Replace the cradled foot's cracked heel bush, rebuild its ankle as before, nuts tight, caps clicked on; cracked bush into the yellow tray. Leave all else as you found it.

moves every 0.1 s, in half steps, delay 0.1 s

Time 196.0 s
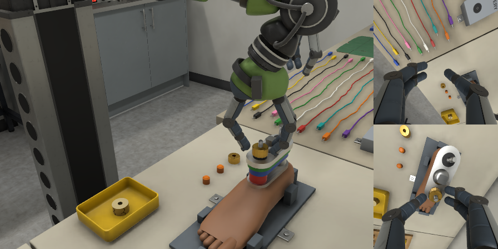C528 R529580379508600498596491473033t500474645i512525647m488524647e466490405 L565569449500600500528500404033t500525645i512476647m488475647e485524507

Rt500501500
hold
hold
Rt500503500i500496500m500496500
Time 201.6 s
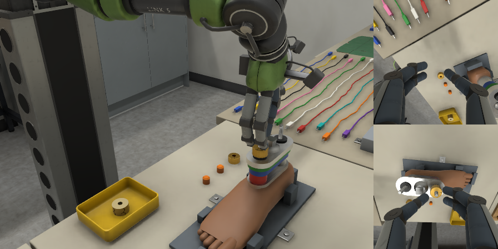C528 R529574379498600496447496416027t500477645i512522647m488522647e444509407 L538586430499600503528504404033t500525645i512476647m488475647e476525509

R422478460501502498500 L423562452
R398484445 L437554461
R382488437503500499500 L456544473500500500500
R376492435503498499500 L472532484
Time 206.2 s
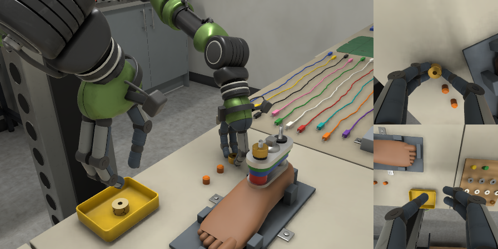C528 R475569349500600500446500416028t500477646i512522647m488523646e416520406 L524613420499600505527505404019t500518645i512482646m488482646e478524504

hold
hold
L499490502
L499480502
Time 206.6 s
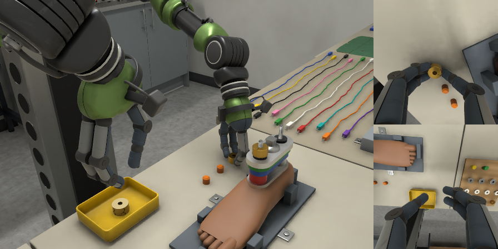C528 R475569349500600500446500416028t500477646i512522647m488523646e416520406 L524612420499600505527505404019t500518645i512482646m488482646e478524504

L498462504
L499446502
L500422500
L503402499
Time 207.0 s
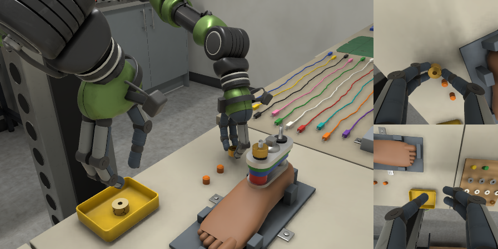C528 R475569349500600500446500416028t500477646i512522647m488523646e416520406 L524604420499600504527505404019t500518645i512482646m488482646e476525506

L505384494
L510374485
L518370473502498501500
L524372461
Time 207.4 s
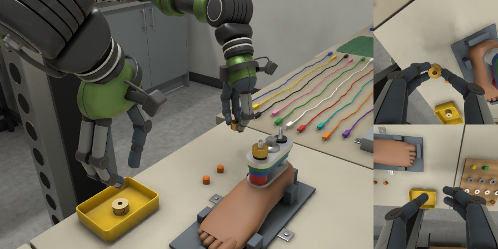C528 R475569349500600500446500416028t500477646i512522647m488523646e416520406 L525584418499600504527505404019t500518645i512482646m488482646e476525506

L534382446
L542396431
L550416420
L553438415500498500500
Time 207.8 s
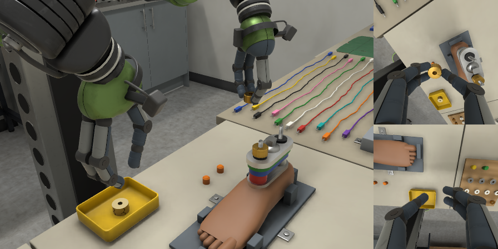C528 R475569349500600500446500416028t500477646i512522647m488523646e416520406 L532566407498600505528505404019t500518645i512482646m488482646e483522495

L550462420
L543480430
L532494447
L524500463
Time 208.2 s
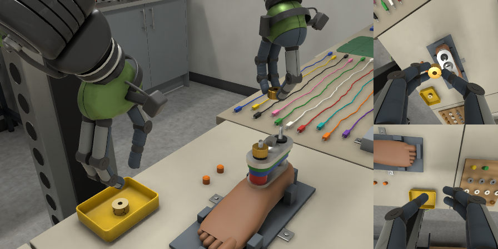C528 R475569349500600500446500416028t500477646i512522647m488523646e416520406 L540562394498600505528506404019t500518645i512482646m488482646e491517482

hold
hold
L500498500
L499498502
hold
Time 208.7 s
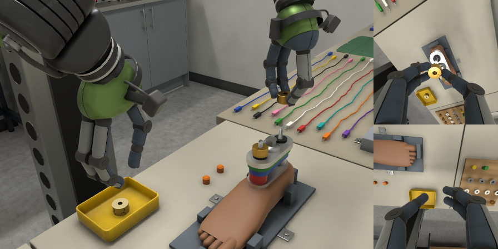C528 R475569349500600500446500416028t500477646i512522647m488523646e416520406 L541562392498600505528505404019t500518645i512482646m488482646e493516479

hold
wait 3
L499524502
L499548502
L499558502
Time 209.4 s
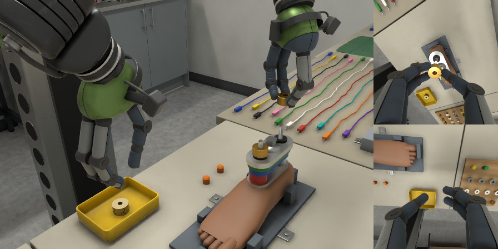C528 R475569349500600500446500416028t500477646i512522647m488523646e416520406 L541566391498600505528505404019t500518645i512482646m488482646e493516479

L498550504
L498534504
L498524504
L499516502498500499500
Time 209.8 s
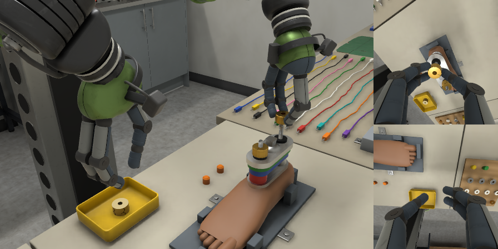C528 R475569349500600500446500416028t500477646i512522647m488523646e416520406 L541573392498600505528506404019t500518645i512482646m488482646e492516480

L499514502
L499510502
hold
hold
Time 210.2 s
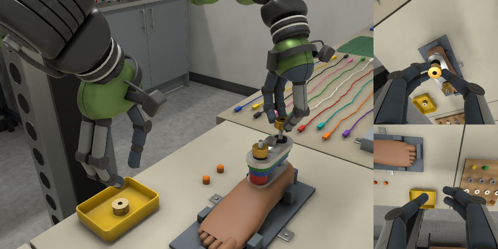C528 R475569349500600500446500416028t500477646i512522647m488523646e416520406 L541575391498600505528505404019t500518645i512482646m488482646e492516480

hold
L501508503
L501518503
L501522503
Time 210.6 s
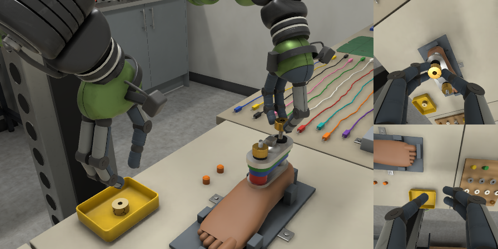C528 R475569349500600500446500416028t500477646i512522647m488523646e416520406 L541576391498600505528505404019t500518645i512482646m488482646e492516480

L499518502
L499512502
L498508504t500495499i500505499m500506498
Lt500498500i500502500m500502500
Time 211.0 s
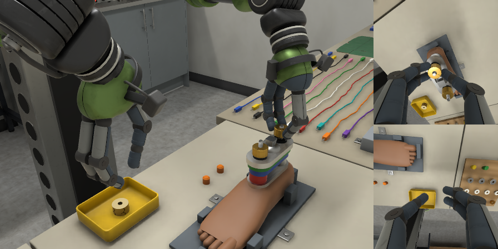C528 R475569349500600500446500416028t500477646i512522647m488523646e416520406 L541579391498600505528505404019t500518645i512482646m488482646e492516480

Lt500501500i500499500m500499500
Lt500502500i500498500m500498500
Lt500503500i500497500m500497500
hold
Lt500501500i500499500
Lt500501500i500499500m500498500
L499498502t500501500
hold
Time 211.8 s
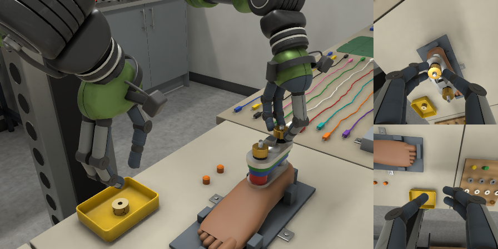C528 R475569349500600500446500416028t500477646i512522647m488523646e416520406 L541580391498600505528505404028t500523645i512478647m488478647e492516480

Lt500501500
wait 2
L499484502
L498470504498500499500t500496500i500504500m500505500
L498470504i500505500m500506500
L498482504t500496500
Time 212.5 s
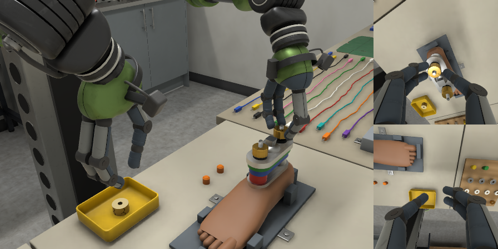C528 R475569349500600500446500416028t500477646i512522647m488523646e416520406 L541577391499600504528504404025t500522645i512480647m488479647e492516480

Lt500496500i500505500m500505500
Lt500497499i500502499m500503499
Lt500487495i500510496m500511496
Lt500497499i500503499m500504499
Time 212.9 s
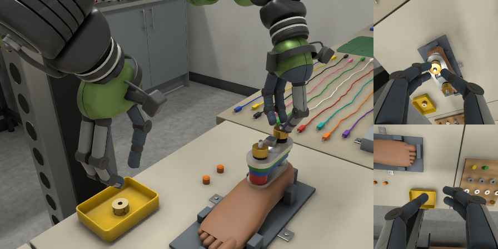C528 R475569349500600500446500416028t500477646i512522647m488523646e416520406 L541575391499600504528504404015t500517645i512485646m488485646e492516480

Lt500490496i500508497m500509497
Lt500502502i500498502m500499501
Lt500494498i500504499m500504498
Lt500507503i500495502m500493502
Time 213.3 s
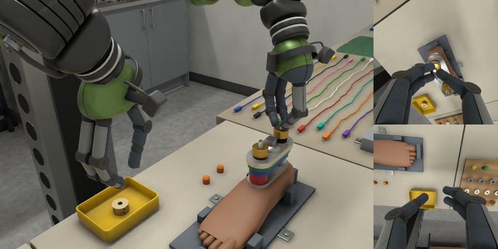C528 R475569349500600500446500416028t500477646i512522647m488523646e416520406 L541575391499600504528504404002t500510643i512490645m488492645e492516480

L499506502i500496502m500494502
L499512502502500501500
L499516502
L498514504502508501500t500501501
